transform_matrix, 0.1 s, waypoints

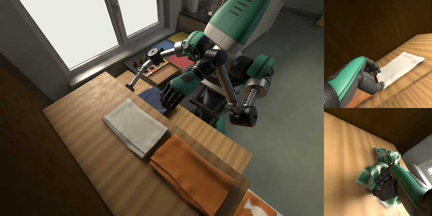R 614 -464 17, 4 -2 -100, 79 -61 4, 15, tips 15 29 125, 21 57 126, 4 60 125, -12 57 122, -28 62 109. L 585 39 514, 42 -18 -89, -89 10 -44, 28, tips 15 -25 124, 21 -68 125, 4 -68 126, -13 -69 121, -27 -71 109. Base. Camera 830 275 949, -39 -44 -81, -69 72 -6
right matrix: 0.610 0.792 0.040 0.614 0.793 -0.609 -0.021 -0.464 0.008 0.045 -0.999 0.017; gripper: 0.015; thumb: 0.015 0.029 0.125; index: 0.021 0.057 0.126; middle: 0.004 0.060 0.125; ring: -0.012 0.057 0.122; little: -0.028 0.062 0.109
left matrix: -0.165 -0.892 0.421 0.585 -0.979 0.095 -0.182 0.039 0.122 -0.442 -0.888 0.514; gripper: 0.028; thumb: 0.015 -0.025 0.124; index: 0.021 -0.068 0.125; middle: 0.004 -0.068 0.126; ring: -0.013 -0.069 0.121; little: -0.027 -0.071 0.109
base: 0.000 0.000 0.000

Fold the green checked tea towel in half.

right matrix: 0.610 0.791 0.040 0.614 0.792 -0.610 -0.023 -0.465 0.006 0.046 -0.999 0.014; gripper: 0.004; thumb: 0.015 0.035 0.125; index: 0.021 0.050 0.125; middle: 0.004 0.055 0.125; ring: -0.012 0.051 0.122; little: -0.027 0.057 0.109
left matrix: -0.165 -0.892 0.421 0.586 -0.979 0.095 -0.181 0.038 0.121 -0.442 -0.889 0.513; thumb: 0.015 -0.024 0.124
base: 0.000 0.000 0.001
